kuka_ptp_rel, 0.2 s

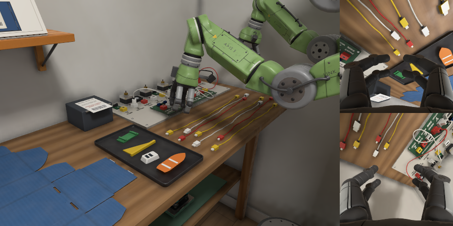R joints 12 -31 94 62 63 -142 10, 492 -251 163, 27 7 -96, 76 59 26, 78, tips 19 -47 146, 18 47 146, -18 47 147, -18 -47 147. L joints -1 -39 86 69 40 -136 5, 452 237 87, 15 18 -97, -73 68 2, 25, tips 19 20 131, 18 -20 130, -18 -21 130, -18 20 131. Torso joints 646. Base. Camera -28 831 416, 60 -69 -41, -75 -66 1

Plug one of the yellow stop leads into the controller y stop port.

R: PTP_REL {A1 -1.16, A2 -2.06, A3 -0.69, A4 1.43, A5 0.50, A6 0.19, A7 -10.19}
R: GRIP(77.9)
L: PTP_REL {A1 -0.17, A2 2.83, A3 0.13, A4 -3.95, A5 -1.08, A6 -2.33, A7 12.10}
L: GRIP(24.6)
